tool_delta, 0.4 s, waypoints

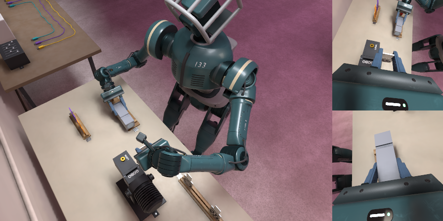R -237 951 725, 43 64 -63, -82 0 -57, 48. L -85 738 394, -45 68 58, 79 0 61, 27. Base. Camera 1008, 0 79 61, 100 0 0

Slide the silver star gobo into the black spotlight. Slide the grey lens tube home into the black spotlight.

R523507482500500500490 L500500500500500500473 B500500500
